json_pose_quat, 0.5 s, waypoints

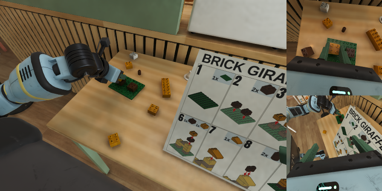R 382 -114 275, 20 79 -57, 97 -25 -1, 110. L 567 304 55, 67 -6 -74, -16 -98 -7, 31. Base. Camera 212 32 436, 59 27 -76, 42 -91 0
{"right": {"position": [0.382, -0.114, 0.275], "rotation": [0.285, -0.701, -0.543, -0.363], "gripper": 0.110}, "left": {"position": [0.567, 0.304, 0.055], "rotation": [0.001, -0.928, 0.088, -0.361], "gripper": 0.031}, "base": [0.000, 0.000, 0.000]}

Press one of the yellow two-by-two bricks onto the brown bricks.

{"left": {"position": [0.571, 0.304, 0.046], "rotation": [-0.016, -0.944, 0.084, -0.320], "gripper": 0.021}}
